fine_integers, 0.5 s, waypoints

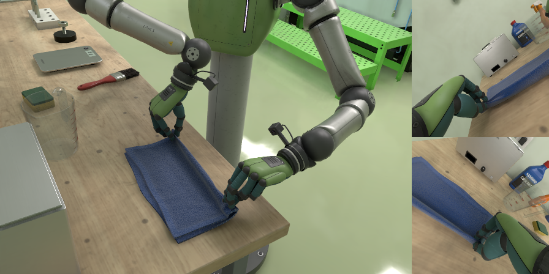R 484 -11 942, -12 9 -99, 76 -64 -15, 0, tips 16 32 124, 22 48 125, 5 47 125, -12 47 122, -28 49 109. L 654 211 946, 48 -38 -79, -61 51 -61, 0, tips 16 -39 125, 25 -53 126, 5 -51 125, -10 -43 56, -22 -42 51. Camera 1219 337 1511, -77 -26 -58, -36 93 5
48365,-1081,94186,-27268,-12684,995,16,1580,3218,12411,2213,4793,12492,470,4674,12517,-1248,4662,12206,-2777,4877,10937,65373,21066,94568,-11641,24716,-8333,0,1571,-3851,12527,2468,-5261,12619,482,-5145,12521,-993,-4270,5609,-2185,-4173,5094

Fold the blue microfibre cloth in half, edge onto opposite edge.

46703,299,93220,-30016,-13961,-1318,0,1649,4881,11903,1989,3755,12036,497,4237,12228,-1248,4657,12207,-2775,4872,10937,64017,22258,93309,-12481,26454,-5218,0,1702,-5888,11672,2133,-4164,12186,496,-4268,12057,-1004,-4291,5594,-2149,-4174,5085
